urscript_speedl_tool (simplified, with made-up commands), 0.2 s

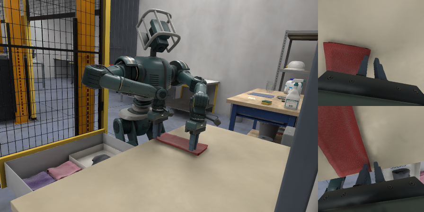R 20 373 928, 2 100 0, -60 1 -80, 18. L 180 372 813, -5 100 -8, -59 -10 -80, 18. Base. Camera 568, 2 24 97, 100 -8 0

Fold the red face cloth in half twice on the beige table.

right: speedl(in_tool([0.002, -0.001, -0.026, 0.00, 0.00, 0.00]), a=5)
right: rq_move(213)
left: speedl(in_tool([0.001, -0.002, -0.024, 0.00, 0.00, 0.00]), a=5)
left: rq_move(213)
set_base([0.000, 0.000, 0.00])
